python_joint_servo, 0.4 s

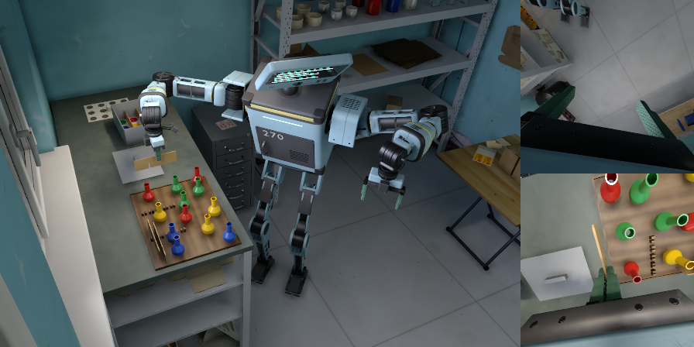R joints 120 86 -90 114 94 -96 72, 387 -459 171, -1 1 -100, 68 73 0, 2. L joints 20 111 12 112 113 -90 25, 378 456 262, 0 0 -100, 0 100 0, 110. Torso joints 440. Base. Camera 1674 485 1376, -72 -27 -64, -38 93 3
right.servo_j([2.099, 1.500, -1.573, 1.998, 1.646, -1.684, 1.250])
right.gripper.move(0.002)
left.servo_j([0.352, 1.933, 0.207, 1.961, 1.966, -1.573, 0.437])
left.gripper.move(0.110)
torso.move(0.440)
base.move(0.000, 0.000, 0.000)

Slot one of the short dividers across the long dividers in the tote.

right.servo_j([2.149, 1.772, -1.575, 2.041, 1.634, -1.751, 1.010])
right.gripper.move(0.000)
left.servo_j([0.364, 1.935, 0.209, 1.961, 1.970, -1.581, 0.437])
torso.move(0.438)
